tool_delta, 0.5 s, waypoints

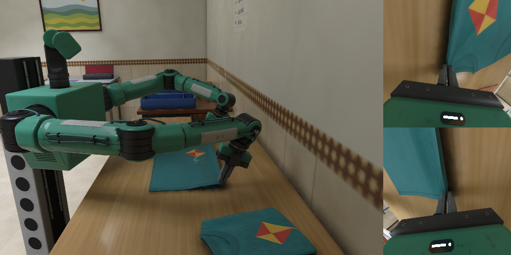R 99 467 904, -39 92 -1, 92 39 4, 5. L 78 467 1337, -39 92 -2, -92 -39 -4, 3. Base. Camera 497, -1 29 96, 100 2 0

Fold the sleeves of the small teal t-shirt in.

R501514502502500500502 L500486502497500500497
